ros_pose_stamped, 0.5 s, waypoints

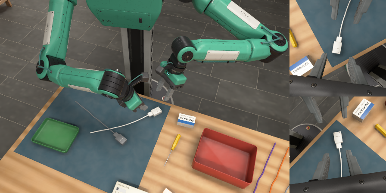R 479 139 120, -33 38 -87, 76 65 -1, 36. L 415 215 122, 23 -26 -94, -76 -65 0, 46. Camera 983 244 850, -59 -11 -80, -18 98 0
right_pose: {position: {x: 0.4789, y: 0.1393, z: 0.1199}, orientation: {x: -0.406, y: -0.876, z: -0.106, w: 0.237}}
right_gripper: {position: 0.0358}
left_pose: {position: {x: 0.4155, y: 0.2148, z: 0.1217}, orientation: {x: 0.895, y: -0.411, z: 0.159, w: 0.070}}
left_gripper: {position: 0.0463}

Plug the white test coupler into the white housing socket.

finished: true
